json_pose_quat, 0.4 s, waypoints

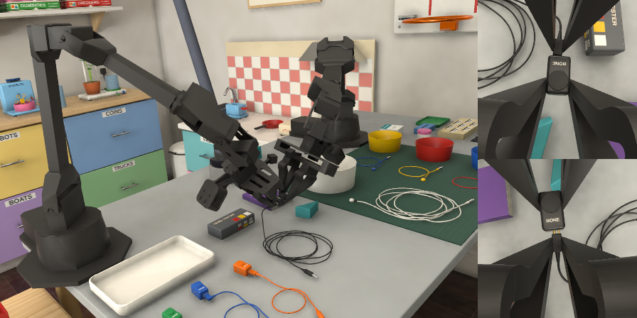R 295 -147 63, -1 50 -87, 98 -19 -12, 7. L 301 -98 64, -19 -46 -86, -98 11 16, 17. Camera 841 -723 436, -70 64 -33, 69 72 -8
{"right": {"position": [0.295, -0.147, 0.063], "rotation": [0.205, -0.754, -0.603, -0.158], "gripper": 0.007}, "left": {"position": [0.301, -0.098, 0.064], "rotation": [0.237, 0.657, -0.707, 0.107], "gripper": 0.017}}

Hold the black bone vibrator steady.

{"right": {"position": [0.298, -0.146, 0.063], "rotation": [0.205, -0.755, -0.602, -0.160], "gripper": 0.000}, "left": {"position": [0.303, -0.098, 0.064], "rotation": [0.239, 0.656, -0.707, 0.110], "gripper": 0.007}}
